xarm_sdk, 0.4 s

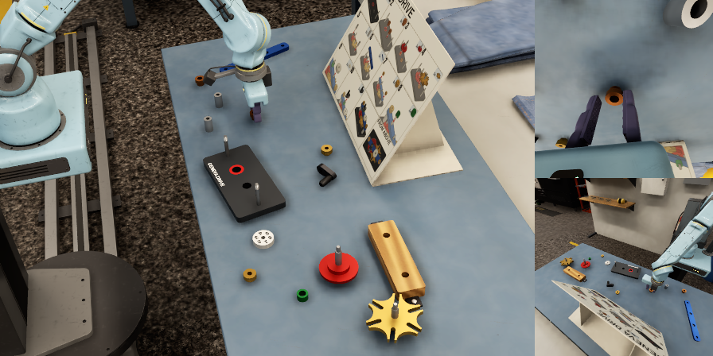R 568 -91 23, 0 0 -100, 0 100 0, 33. Camera 377 -1511 1064, 11 74 -66, 98 -21 -7
arm.set_servo_cartesian([567.5, -91.0, 23.0, 179.8, -0.3, 180.0])
arm.set_gripper_position(389)

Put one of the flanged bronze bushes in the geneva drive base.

arm.set_servo_cartesian([567.5, -91.1, 23.0, 179.8, -0.3, 180.0])
arm.set_gripper_position(0)
